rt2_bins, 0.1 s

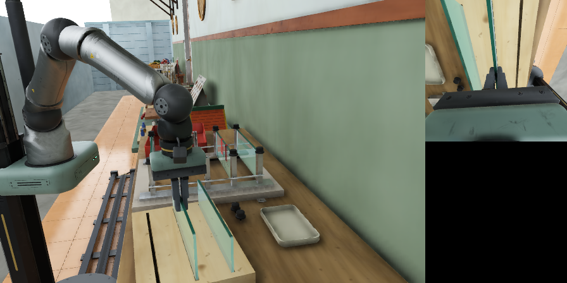R 536 -408 920, 0 0 -100, -96 -28 0, 5. Base. Camera 623 -1026 1253, -2 95 -30, 100 1 -4

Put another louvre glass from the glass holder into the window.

0 127 130 144 128 128 128 255 128 128 128
